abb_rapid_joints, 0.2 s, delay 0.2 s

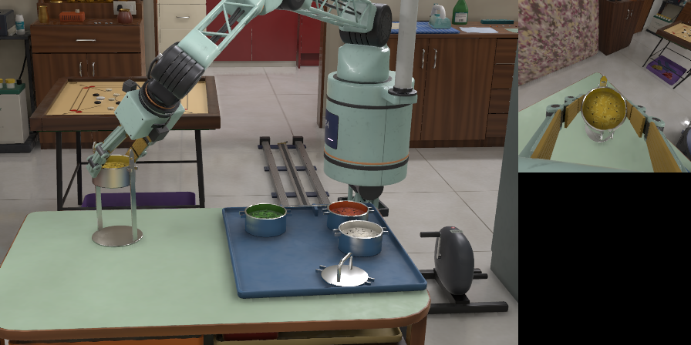R joints -47 70 43 -42 80 114, 899 601 195, 39 -55 -74, -82 -57 0, 101. Torso joints 163. Base. Camera 996 2350 785, -24 -91 -34, -97 25 1
MoveAbsJ [-46.8,70.4,42.5,-41.9,80.5,114.1], vmax, fine, tool0;
g_MoveTo 101.2;
Set_torso [162.9];
Set_base [0.0,0.0,0.0];

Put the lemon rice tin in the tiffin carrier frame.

MoveAbsJ [-46.8,74.3,42.8,-42.4,77.1,117.0], vmax, fine, tool0;
g_MoveTo 91.7;
Set_base [0.0,0.1,0.0];
